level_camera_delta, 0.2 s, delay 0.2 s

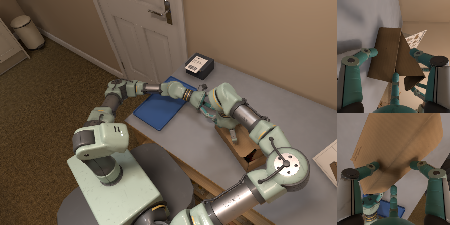R 141 825 524, 20 97 13, -82 24 -52, 77, tips 0 -45 147, 42 25 147, -40 23 146. L 121 900 679, 88 23 -42, 40 -83 39, 80, tips 0 48 146, 42 -25 147, -43 -19 146. Base. Camera 978, -11 79 60, 99 14 0

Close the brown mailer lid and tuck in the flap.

R504487514499515501499t500500500i500499500m500500500 L502508502502498500497t500500500i501500500m518485499 B500500500
